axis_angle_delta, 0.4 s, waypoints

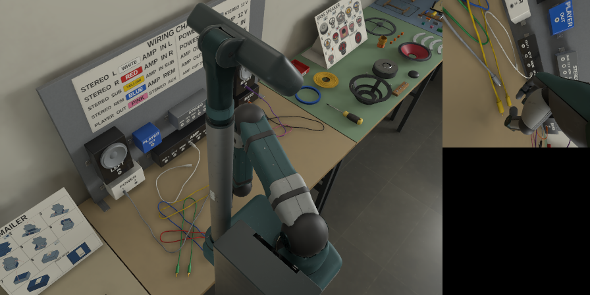R 254 466 40, 45 16 -88, -12 99 12, 11, tips 17 28 106, 17 66 108, 7 44 74. Base. Camera -382 -157 1326, 45 46 -77, 71 -70 0

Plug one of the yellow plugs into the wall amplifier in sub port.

position: 0.0 -0.1 -4.2; rotation: -0.05 0.75 -0.66 10.5; gripper: 1.2; thumb: 0.0 0.0 0.0; index: 0.0 0.0 0.0; middle: 0.0 0.0 0.0
base: 0.0 0.0 0.0
